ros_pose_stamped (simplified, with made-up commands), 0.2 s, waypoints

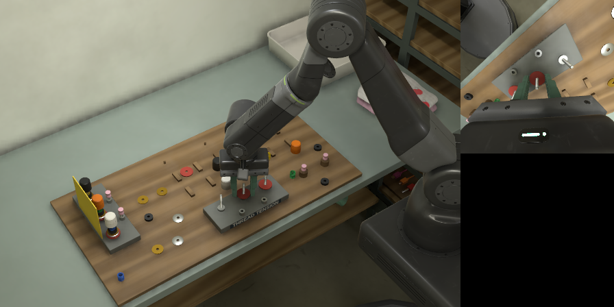R 410 280 839, 0 0 -100, 52 86 0, 32. Base. Camera -524 936 2091, 59 -39 -70, -55 -83 0
pose: {position: {x: 0.4104, y: 0.2796, z: 0.8387}, orientation: {x: -0.267, y: -0.964, z: 0.000, w: 0.002}}
gripper: {position: 0.0323}
base: {forward: 0.0000, left: 0.0000, turn_left: 0.000}

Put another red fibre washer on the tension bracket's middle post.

pose: {position: {x: 0.4104, y: 0.2795, z: 0.8320}, orientation: {x: -0.267, y: -0.964, z: 0.001, w: 0.002}}
gripper: {position: 0.0423}
base: {forward: 0.0000, left: -0.0002, turn_left: 0.000}
